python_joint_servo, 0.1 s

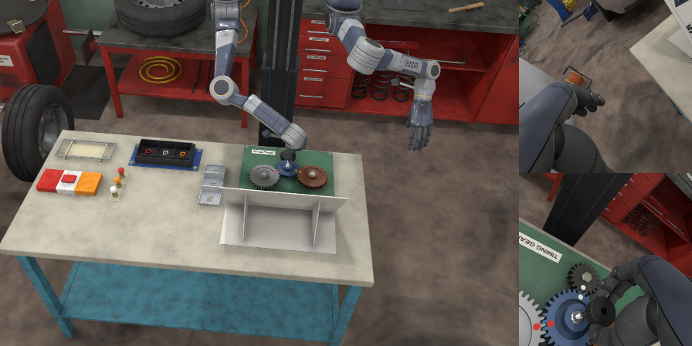R joints -11 53 -74 48 86 -92 -117, 341 82 116, 0 1 -100, -99 13 0, 27, tips 15 25 124, 24 68 125, 6 67 125, -10 43 56, -22 41 51. L joints 16 97 112 101 -60 -85 -123, 355 501 286, 0 0 -100, -100 0 0, 96, tips 15 12 123, 21 -106 124, 4 -106 125, -13 -107 122, -28 -104 102. Torso joints 749. Base. Camera 1664 49 1416, -68 -4 -73, -11 99 4
right.servo_j([-0.201, 0.925, -1.298, 0.845, 1.499, -1.601, -2.045])
right.gripper.move(0.027)
right.move_thumb(0.015, 0.025, 0.124)
right.move_index(0.024, 0.068, 0.125)
right.move_middle(0.006, 0.067, 0.125)
right.move_ring(-0.010, 0.043, 0.056)
right.move_little(-0.022, 0.041, 0.051)
left.servo_j([0.275, 1.695, 1.963, 1.763, -1.041, -1.487, -2.151])
left.gripper.move(0.096)
left.move_thumb(0.015, 0.012, 0.123)
left.move_index(0.021, -0.106, 0.124)
left.move_middle(0.004, -0.106, 0.125)
left.move_ring(-0.013, -0.107, 0.122)
left.move_little(-0.028, -0.104, 0.102)
torso.move(0.749)
base.move(0.000, 0.000, 0.000)

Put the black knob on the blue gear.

right.servo_j([-0.230, 0.917, -1.304, 0.784, 1.491, -1.603, -2.108])
right.gripper.move(0.013)
right.move_thumb(0.016, 0.050, 0.116)
right.move_index(0.022, 0.056, 0.121)
right.move_middle(0.006, 0.055, 0.121)
right.move_ring(-0.010, 0.044, 0.056)
right.move_little(-0.021, 0.041, 0.051)
left.servo_j([0.276, 1.695, 1.963, 1.761, -1.041, -1.487, -2.151])
